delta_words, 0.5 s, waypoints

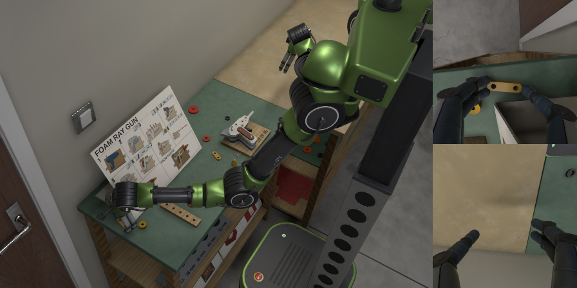R 353 1104 1539, -14 97 22, -47 13 -87, 86, tips 0 -52 145, 12 52 147, -12 51 146. L -287 1265 799, 1 100 -1, -71 1 70, 52, tips 0 37 145, 12 -32 147, -12 -32 147. Base. Camera 1281, 2 73 68, 100 -3 0

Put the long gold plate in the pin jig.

R right 0 open 1t500500500i500500500m500500500 L up 20 tipaway 0 close 19t500492499i500505499m500505499 B500500500
